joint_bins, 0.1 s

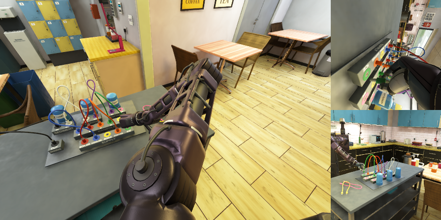R joints 66 114 -116 114 -56 -25 79, 292 -544 88, 40 -70 -59, 87 49 0, 2, tips 9 28 104, 15 48 105, 5 38 53, -8 35 47, -18 35 43. Torso joints 720. Base. Head -86 41. Camera 55 -88 589, 5 -75 -66, -100 -7 0

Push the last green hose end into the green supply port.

128 128 128 128 128 128 128 2 128 128 128 128 128 128 128 128 128 128 128 128 128 128 128 128 128 128 128 128 128
